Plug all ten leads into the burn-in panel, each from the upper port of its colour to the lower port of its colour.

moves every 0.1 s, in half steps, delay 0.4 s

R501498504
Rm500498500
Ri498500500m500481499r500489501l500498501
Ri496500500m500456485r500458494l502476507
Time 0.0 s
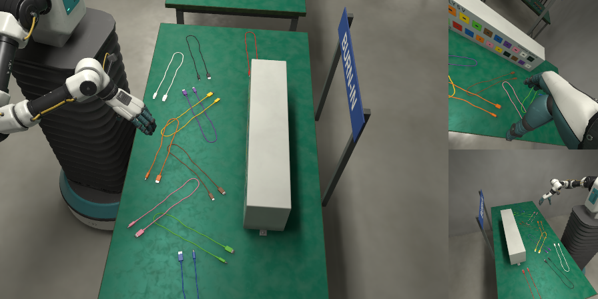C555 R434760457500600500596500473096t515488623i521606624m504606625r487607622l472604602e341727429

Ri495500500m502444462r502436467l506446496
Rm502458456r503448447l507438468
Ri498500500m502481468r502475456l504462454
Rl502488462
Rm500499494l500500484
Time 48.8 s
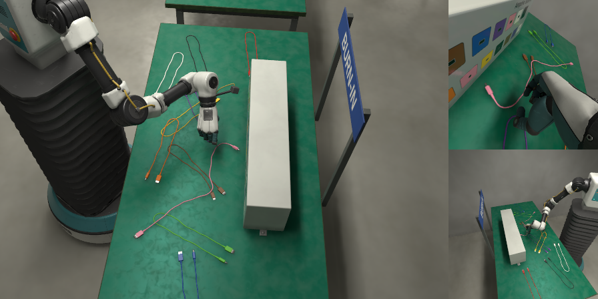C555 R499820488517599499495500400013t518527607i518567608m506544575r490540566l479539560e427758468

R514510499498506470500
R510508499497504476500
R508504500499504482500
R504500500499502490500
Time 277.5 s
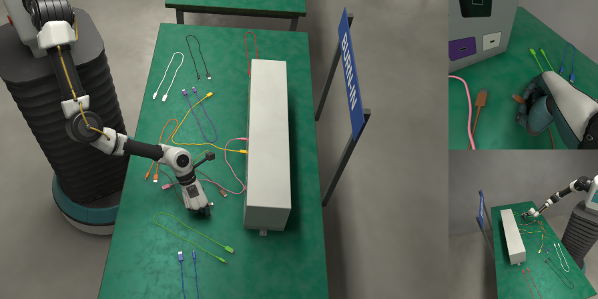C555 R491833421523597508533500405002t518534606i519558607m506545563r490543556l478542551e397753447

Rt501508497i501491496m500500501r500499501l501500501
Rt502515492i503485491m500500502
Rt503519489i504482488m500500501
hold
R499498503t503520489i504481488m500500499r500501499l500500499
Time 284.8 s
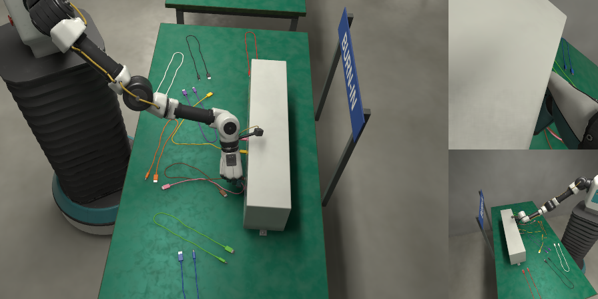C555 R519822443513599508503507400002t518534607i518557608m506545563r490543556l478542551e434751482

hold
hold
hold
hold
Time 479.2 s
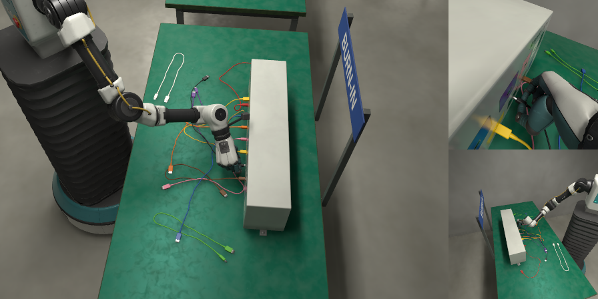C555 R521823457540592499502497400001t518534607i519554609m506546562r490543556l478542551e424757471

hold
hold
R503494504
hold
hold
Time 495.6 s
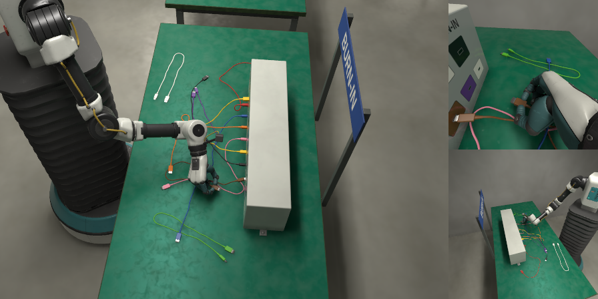C555 R498825436551584480464500407004t519531608i518556611m507543566r491540559l479540553e401768461

R552520485t500510493i503483489m500501499r500501498
R531524493t500512492i503481487r500501499
R512522498t501514490i504479485r500502499
R501512502
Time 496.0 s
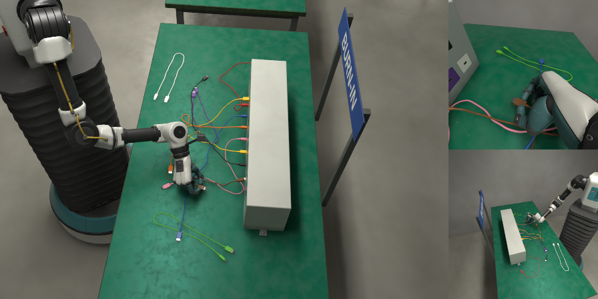C555 R487827436553584486475500403005t519531608i518556611m507544563r490541557l478541551e391767454

Rt500511493i503482488
Rt501513492i504481487
Rt500515490i504479485
Rt501516491i505478484
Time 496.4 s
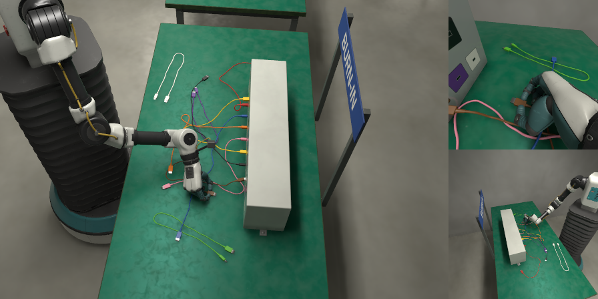C555 R494832433553584486476500403005t518531608i519556611m507545562r490542555l478542550e398768458

Rt501513493i504483488m500499502r500499502l500499501
Rt500506497i501496494m500499506r500498506l501499503
Rt499498499i499507496m500499510r500496507l501498507
Rt499496500i499510497m500501508r500498507l500498505
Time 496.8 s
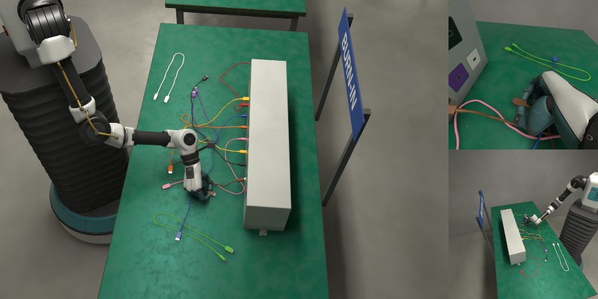C555 R494832433553584486476500403005t519531608i518556611m507545562r490543555l478542550e399768459

Ri499509498m500500505l500499504
Rt499497499i499505500m500499503r500501503l500499503
Ri500501500r500500502l500500503
R498498501i500499501r500500502l500500504
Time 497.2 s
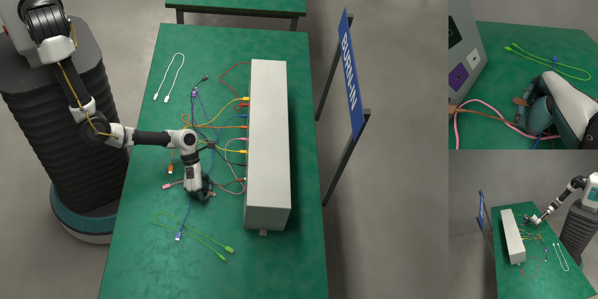C555 R494832433553584487476500403005t519531608i518557610m507544566r490542559l478541552e399768459

R498480501t500500499l500500504
R500458500t500501500i500499500
R511432507501496502500t500503499i500497499r500500499l500500499
R526418514501492508500t500502501i500499500r500500499
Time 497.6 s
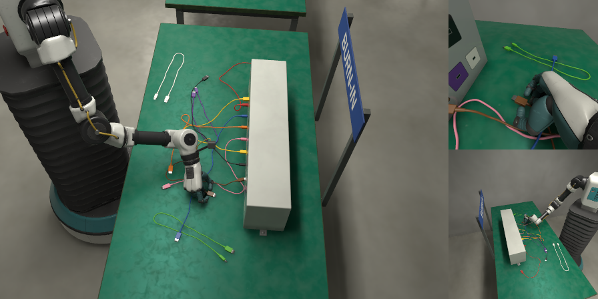C555 R494832434553584487476500403013t517527607i517567607m507543574r490540565l479539558e399768459

R546418526504488516500t500503499i500497499
R561436533505484524500t500500501i500501500r500500501
R569466536503482526500
R568496534503480526500i500501501
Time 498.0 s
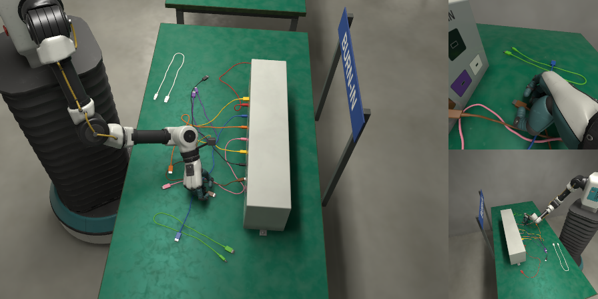C555 R495826434552584487476500403011t517528606i517565607m507543574r490540566l479539561e398767455

R553518529503484520500
R536524521501490515500
R515518512
R504506505501498502500
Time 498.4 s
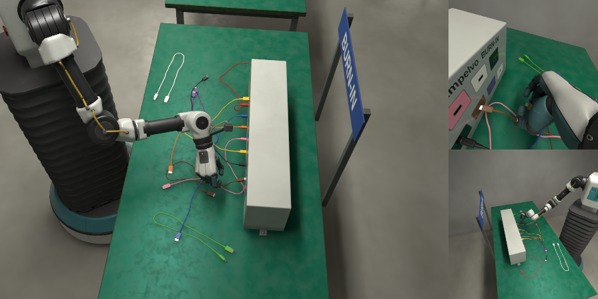C555 R504814438543590493485500401009t517530606i518564607m507543574r490540566l479539559e409763457

hold
hold
hold
hold
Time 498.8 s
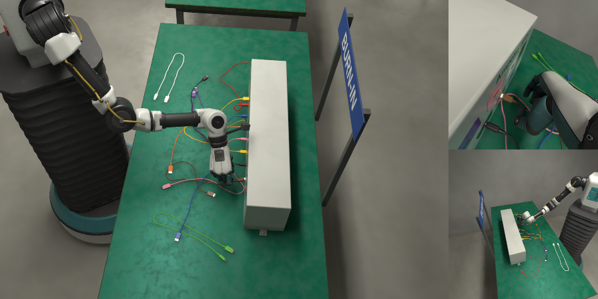C555 R514818444530595498494500400010t517529607i518565608m507543574r490540566l479539559e420762468

R498496501
hold
R497494499
hold
R498496501
hold
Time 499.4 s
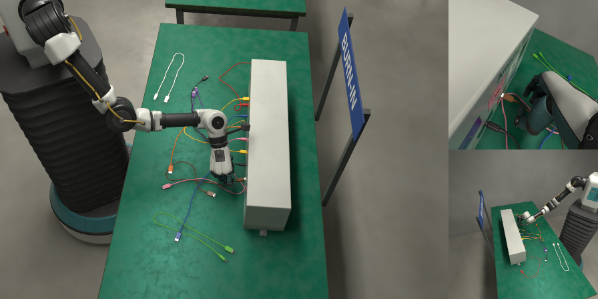C555 R514818444530595499495500400010t517529607i518565608m507543574r490540566l479539559e420762468

Rt500501500i500499500
R504500499
R513506495
R513510495
R510510498
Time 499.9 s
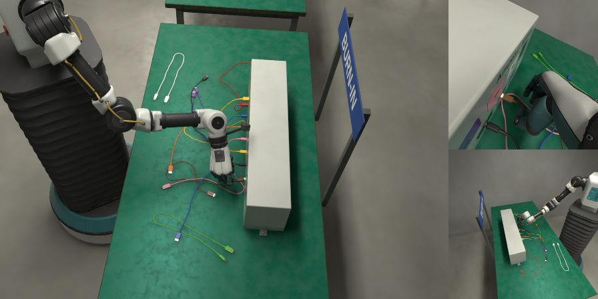C555 R514818444530595499495500400010t517529607i518565608m507543574r490540566l479539559e420762467

R504510500
R501512502
R498508501
R498500501499500498500
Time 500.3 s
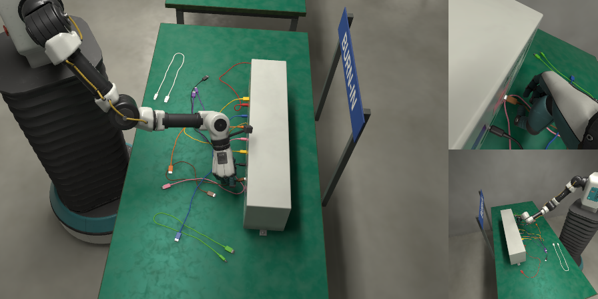C555 R516820443530595499495500400009t517530607i518564608m507543574r490540566l479539559e422761469

hold
hold
hold
R498498501
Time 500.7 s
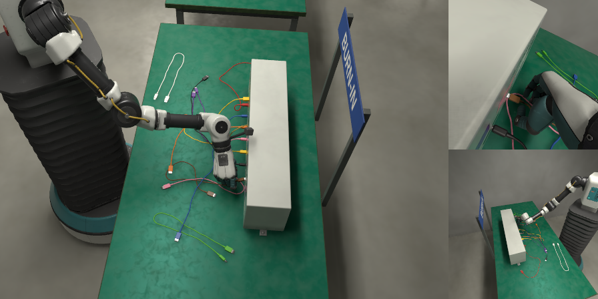C555 R517823443530595499495500400009t517530607i518564608m507543574r490540566l479539559e424761471

R497498499t500504500i500495500
hold
Ri501495500
R498496501t500502500i501495500
Rt500502500i501495500
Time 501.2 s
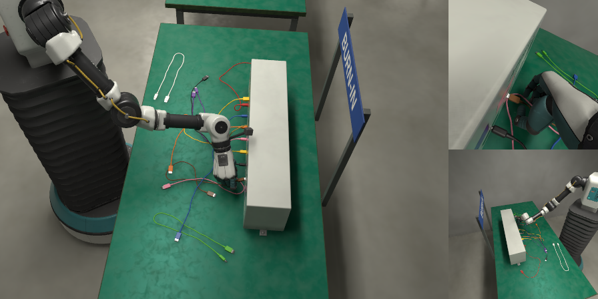C555 R517823443531595498495500400009t517530607i518564608m507543574r490540566l479539559e423761471

Ri500495500
Rt500503499i500495499
Ri500496499
Rt500503500
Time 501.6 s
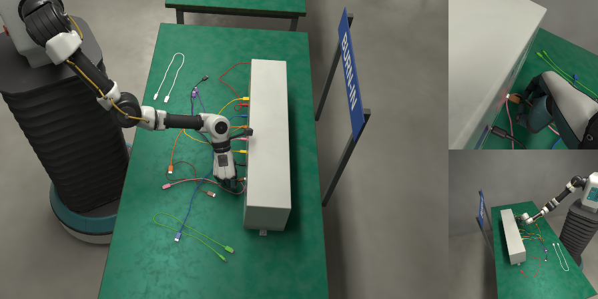C555 R517823442531595498495500400001t517534607i519557608m507543574r490540566l479539559e423761471

Rt500503500i500500501
Rt500504500i500501500
Rt500505500
Rt501502498i501496498r500500499
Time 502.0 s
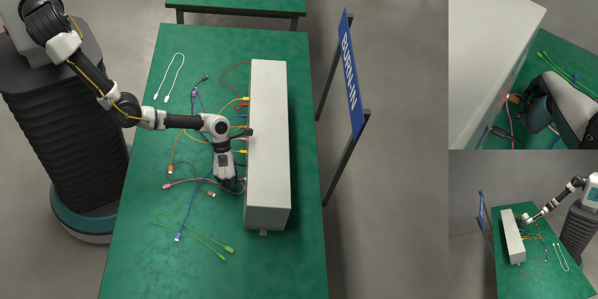C555 R517823442531595498495500400000t517537606i519552608m507543574r490540566l479539559e423761471

Rt501504497i501493497m500500497r500500497l501500497
Rt500500499i500496499
Rt500501499m500500497r500500497
Rt500501499i500499499
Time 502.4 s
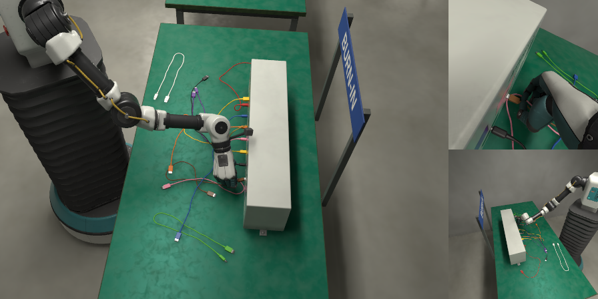C555 R517823442531595498495500400000t517541607i519553608m507543574r490540566l479539559e423761471

Rt500498500i500504500m499500501r500500501l500500501
Rt500494501i499509500m499500502r500500502l500500502
Rt500493501i499510500
Rt500494500m500500502r500500502l500500502
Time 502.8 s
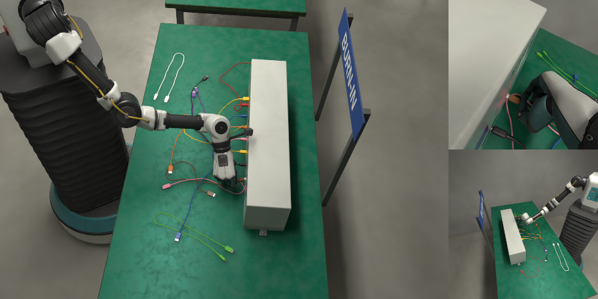C555 R517823442531595498495500400000t518539606i519551608m507543571r490540563l479539557e423761471

hold
hold
hold
R498498501
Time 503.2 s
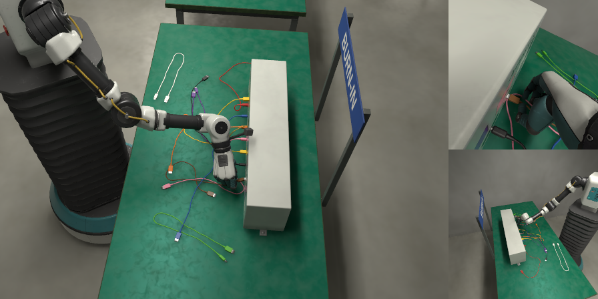C555 R517823442531595498495500400003t517534607i518560608m506543572r490540565l479539558e423761471

R498500501
R498500501t500505500i500495500
hold
Ri500495500
Ri501495500
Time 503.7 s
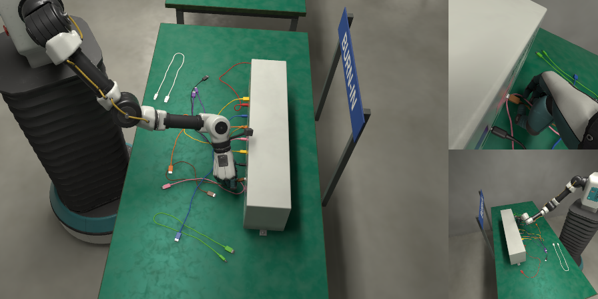C555 R517823442531595498495500400006t517532606i518562608m506543574r490540566l479539559e423761471

Rt500501500i501495500m500501501
Rt500496500i501495500
Rt500501499i500497499
Rt501505497i501494496m500500498r500501498l500501499
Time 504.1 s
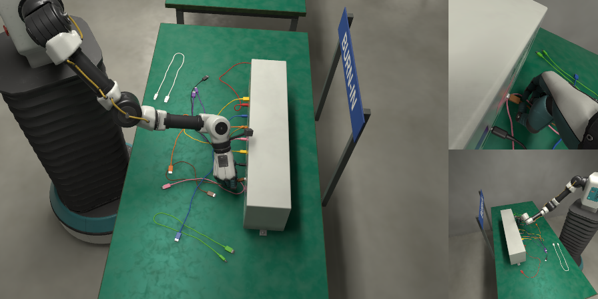C555 R517824442531595498495500400000t517536606i518557608m506543574r490540566l479539559e424761472

Ri501496497m500500497l500501498
Ri501496498m500500497r500500497
Rt500501500i500499500m500500497r500500497l501500497
Rt500500501i500500501m500500497l500500498
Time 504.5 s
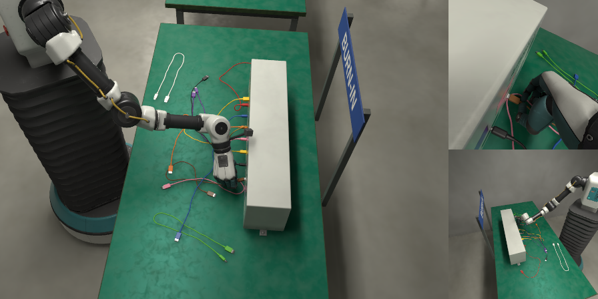C555 R517824442531595498495500400000t518536606i519552608m506544574r490540566l479539559e424761472

Rm500500497r500501498l500501498
Rt500501500
Ri500498499
Rt501508496i501493496
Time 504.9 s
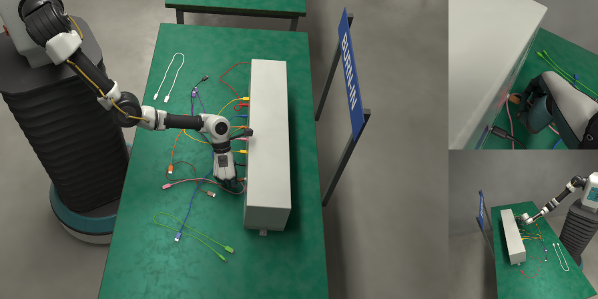C555 R517824442531595498495500400000t518539605i520550606m506544571r490540563l479540557e424761472

R499494503t501507497m500500498r499501498l500500498
R499490503t500502500i500498500m500500497r499500497l500501498
R499488503i500499500m500501498r500501497l500500498
R496488501m500501500r500500499l501500500
Rt500502499i500499499m500500501r500500501
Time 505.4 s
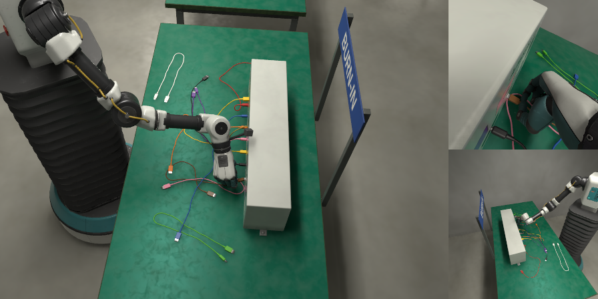C555 R517824442531595498495500400000t518539605i520550607m506544568r491541561l478541555e424761472

Ri500499499m500499502l501499501
Rr500500502
R499496503l500500501
Rl500500501
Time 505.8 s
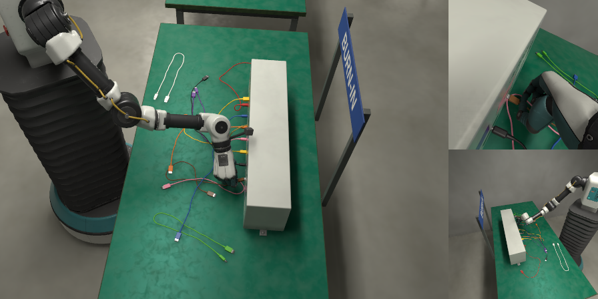C555 R517822442531595498495500400000t518539606i519550608m506544566r490542558l478541553e423761471

Rt500501499i500500499m500500501r500500501
Rt500496500i499506500m500500502r500500502l500500502
Rt500491501i498513500m500500502r500498503l501498503
Rt500490501i498514501m500500502r500499505
Rm500500502r500499503l501499503
Rt500497500m500500502r500500502
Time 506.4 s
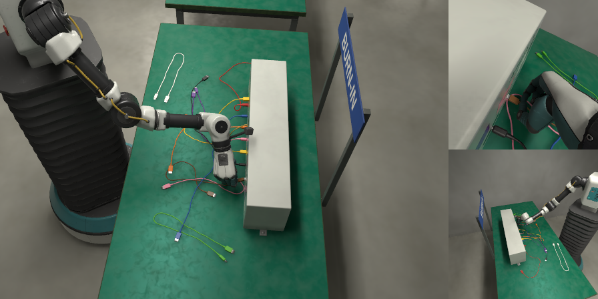C555 R517822443531595498495500400000t517539606i519551608m506543567r490542560l479540555e423761471

Ri500501500m500500504r500500501
Ri500499500l500501501
R500496500499500496500
R502496499498498490500
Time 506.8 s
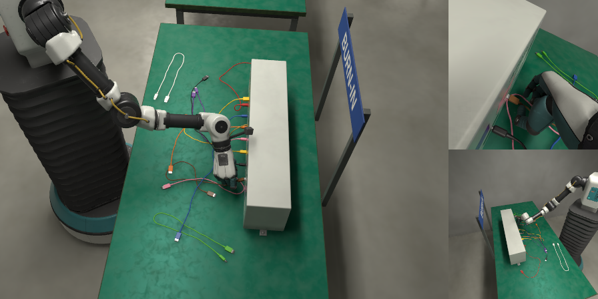C555 R517822443531595498495500400010t517529607i517565608m506543570r490540565l479538558e423761471

R503494501498498484500
R505494502501496478500
R505496502501496478500
R507500502498496484500
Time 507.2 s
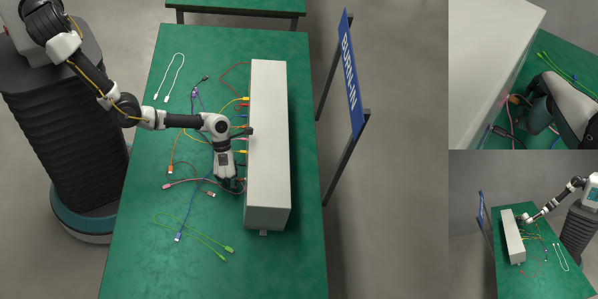C555 R517822443532595498495500400011t517529607i517565608m506543574r490540566l479539560e423761471

R507504502498498490500
R505508502
R503506501
hold
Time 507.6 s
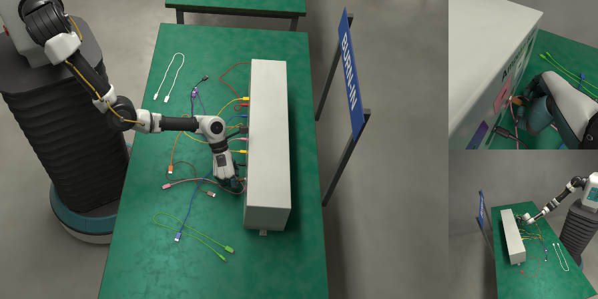C555 R519822443543590499497500400011t517529607i517565608m506543574r490540566l479539560e419763469

hold
hold
R499496503
R501498502t500505500i501494500
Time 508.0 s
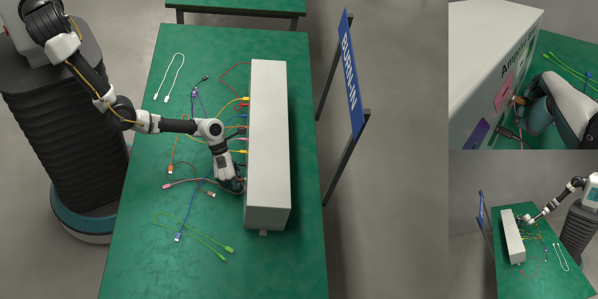C555 R520824443547588499498500400011t517529607i517565608m506543574r490540566l479539560e419763470

hold
Ri501494500
Rt500502500i501494500
Ri500494500
R498496501t500500498i500496497
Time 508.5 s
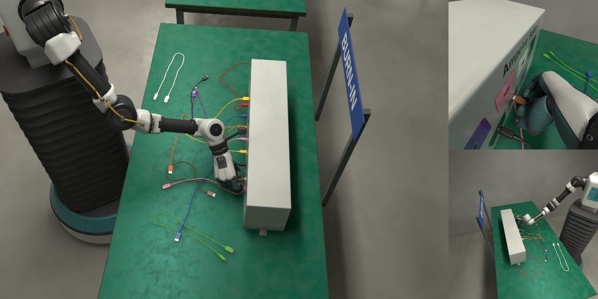C555 R521824443547588499498500400007t517531607i518562609m507543574r490540566l479539560e420763470

Rt501509494i502490492m500500498r500500498l500500498
Rt502517490i504485488m500500497r500500497
Rt503519490i504484489m500500497l501500497
Rt503519490i504482489m500500497r500500497
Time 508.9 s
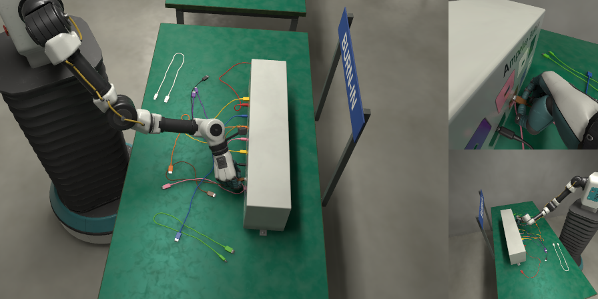C555 R521824443547588499498500400003t517533607i518557609m507543574r490540566l479539560e420763470

Rm500500497r500500497l501500497
Rm500500497r500500497
Rt502519489m500500497r500500497l500500498
Rm500500497r500500497l500500498
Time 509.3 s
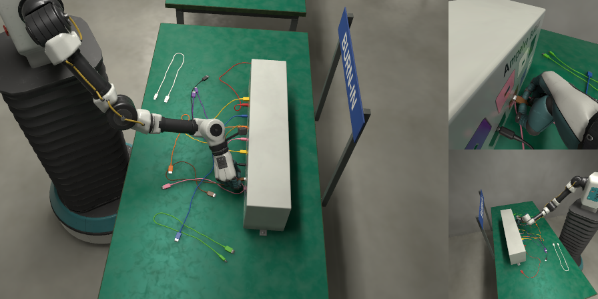C555 R521824443547588499498500400000t518534605i519556606m507543571r490540564l479539558e420763470

R499494503500502504500
R499492503500502513500m500500497r500501498l500501498
R500492504501502519500
R499490503502504523500
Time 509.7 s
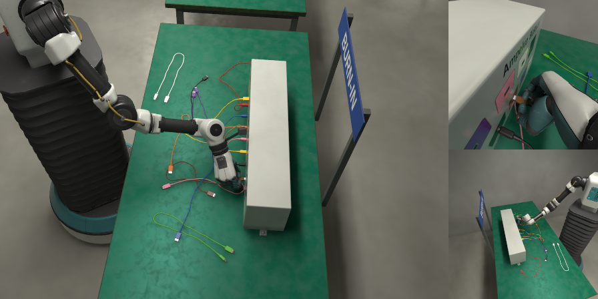C555 R521824443547588499498500400000t518535606i519555607m507543567r490540560l479539554e420763470

R500490504501506525500m500501499r499501499l500501499
R501488504501506525500
R501488504501504525500
R501488504500502523500m500501499r500501499l500501499
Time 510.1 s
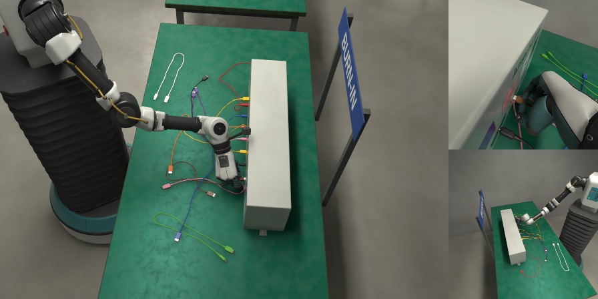C555 R520824443539592498497500400000t517535606i519556607m507543564r491541558l479540552e423761472

R501490504503500520500
R501490504510500515500
R501490504506500511500
R501492504487500505500
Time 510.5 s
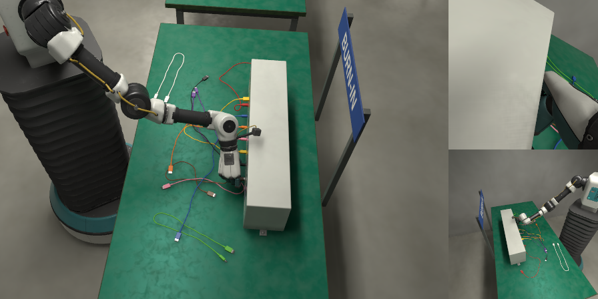C555 R520823443524597498493500400000t516535605i519556608m507544563r490541557l478541552e431756477

hold
R502494506502498499500
R503494503513498500500
R503494503504500499500
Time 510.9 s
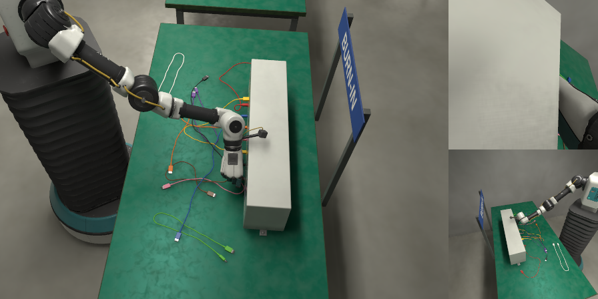C555 R520822443512599501492502400000t516536605i519556608m507545563r490542556l478542551e438750480

R503492503497500499500
hold
R504494505497498499500t505517491i505481486r500501500
R502494506
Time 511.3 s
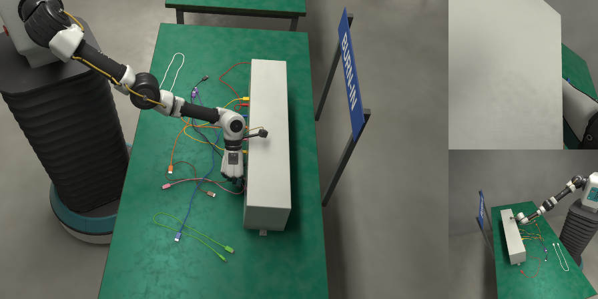C555 R520822443511599500493501400000t516536605i519556608m507545563r490542556l478542551e439749481

hold
hold
R503492503508500499500
R502492506512500498500
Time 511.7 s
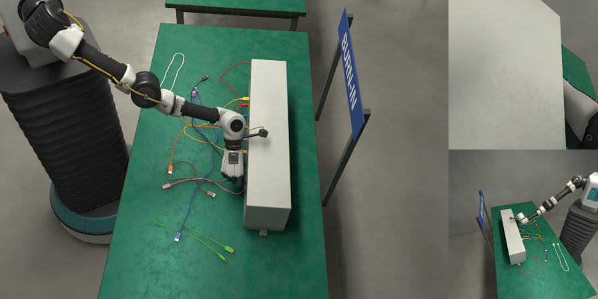C555 R520822443512599498493499400000t516536605i518556608m507545563r490543556l478542551e440748482

R504492505497500499500
R502494506481500501500
R505492507492498501500
R504492505511498500500
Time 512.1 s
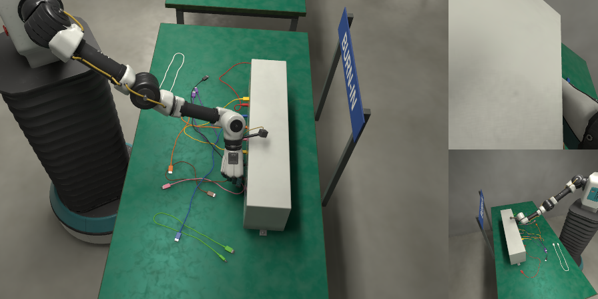C555 R520822443512599501492502400000t517536605i519556608m507545563r490543556l478542551e440749482

R503492503510498498500
R503492503499500498500
R504494505495500498500
hold
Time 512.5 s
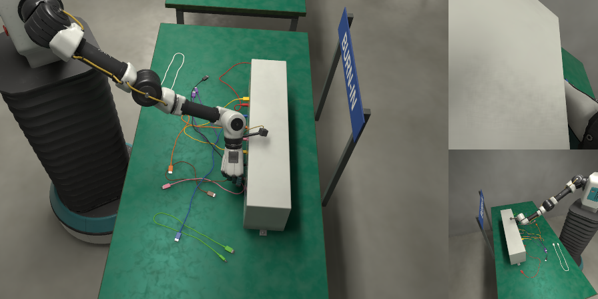C555 R520822443511599497493498400000t517536605i518556608m507545563r490543556l478542551e441747484

hold
hold
R504492505506498498500
R504492505508498499500
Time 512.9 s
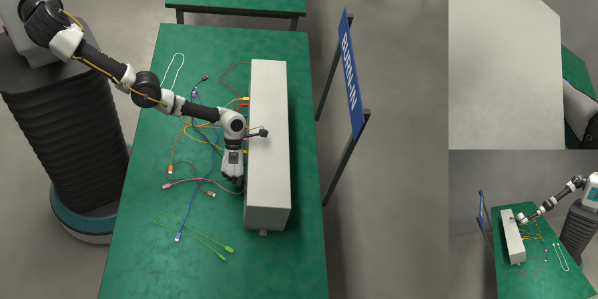C555 R520822443511599499492499400000t517536605i519556608m507545563r490543556l478542551e440748482

R504492505497498499500
R505492507485500499500
R505492509493500498500
R507492506508498499500
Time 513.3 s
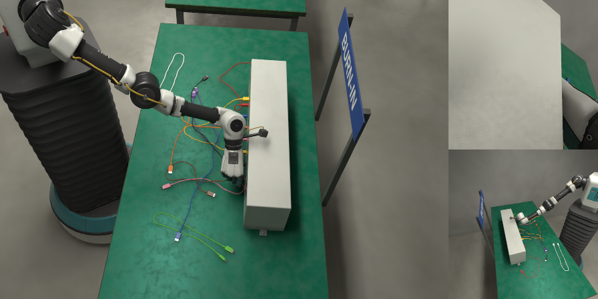C555 R520822443512599501493501400000t517536605i519556608m507545563r490543556l478542551e440748482

R506492504508498497500
R506492504499498498500
R507492506
hold
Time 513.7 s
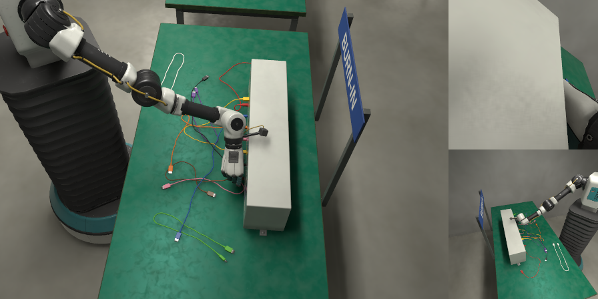C555 R520822443511599496492497400000t517536605i518556608m507545563r490543556l478542551e441747484

hold
R504494505t504516492i505480485
R501494502t503512494i503484489
R501494502t501504498i501494497
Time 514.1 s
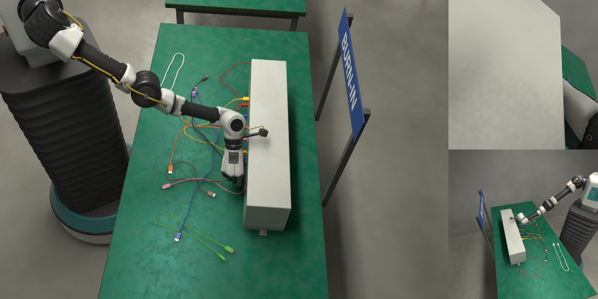C555 R520822443511599498493499400000t517536605i518556608m507545563r490543556l478542551e440748483

Rt500499500i500501500
R501494504t499497501i499503500
Rt500495501i500504499
Rt500493501i499507499m500499505r500499502l501498502
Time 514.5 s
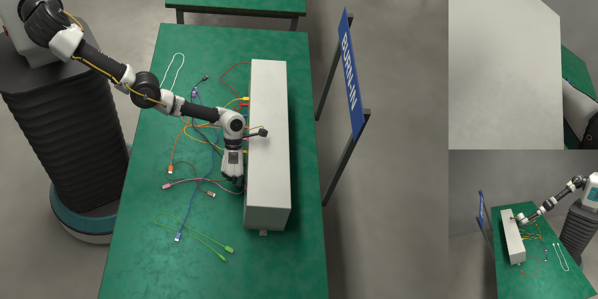C555 R520822443512599498493499400000t518535605i519556608m507545563r490543556l478542551e440748482

Rt500497500i499506499m500498507r500498506l500499503
Rt501500500i500503500m500499508r500499504l501498506
Rm500500506r500499503l500499503
R491496499500500494500i500499500m500500505r500500502
